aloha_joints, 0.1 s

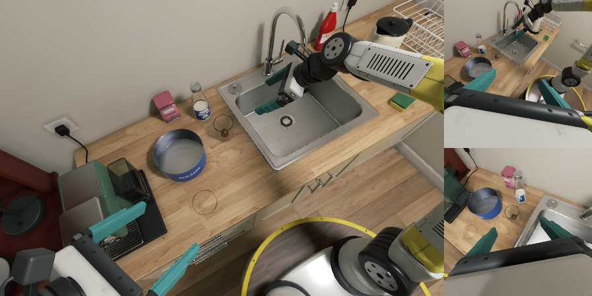R joints -7 7 -12 104 29 44 114, 630 -126 1180, 48 40 -78, 66 -75 3, 110. L joints -18 -23 -43 93 25 97 97, 352 271 1369, 33 -68 -66, -89 -45 1, 110. Camera 243 182 1759, 44 -15 -88, -47 -88 -8
[-0.317, -0.394, -0.746, 1.631, 0.444, 1.690, 1.690, 1.00, -0.121, 0.117, -0.209, 1.822, 0.508, 0.762, 1.988, 1.00]

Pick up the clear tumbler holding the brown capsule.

[-0.318, -0.394, -0.747, 1.631, 0.444, 1.691, 1.690, 1.00, -0.236, 0.241, -0.279, 1.815, 0.557, 0.680, 1.986, 1.00]
